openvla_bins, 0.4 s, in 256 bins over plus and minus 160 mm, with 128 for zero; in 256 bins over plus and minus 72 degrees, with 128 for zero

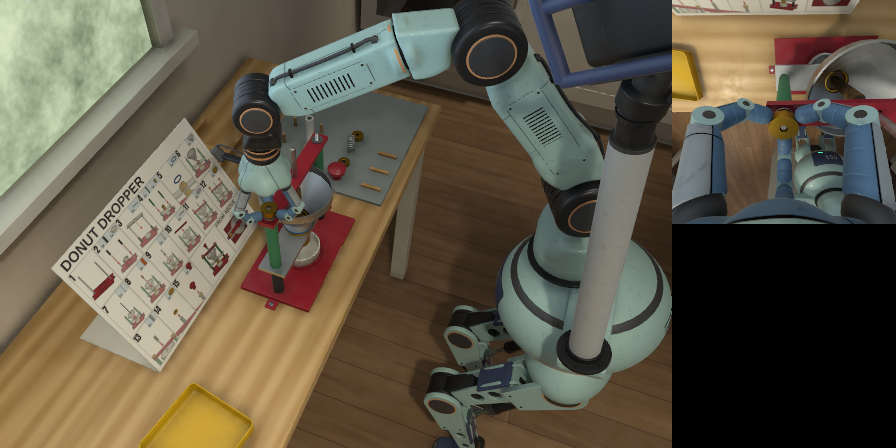R -122 -20 1154, 0 64 77, 80 -45 38, 29, tips 0 -23 133, 20 11 133, -19 12 133. Base. Camera 1120, 0 -64 -77

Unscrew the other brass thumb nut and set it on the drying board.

128 128 128 128 129 129 21 128 133 125 121 124 123 135 124 122 128 128 128
